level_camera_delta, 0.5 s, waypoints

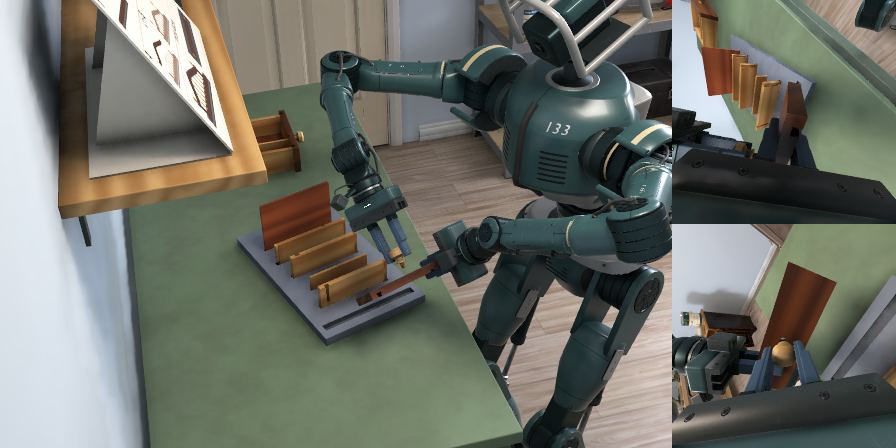R 52 1101 1426, 39 71 -58, -79 59 19, 29. L 115 1142 1429, -56 69 46, 39 71 -59, 16. Base. Camera 1281, -4 58 81, 100 6 0

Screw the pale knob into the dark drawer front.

R508511489500501501471 L500500500500500500485 B500500500
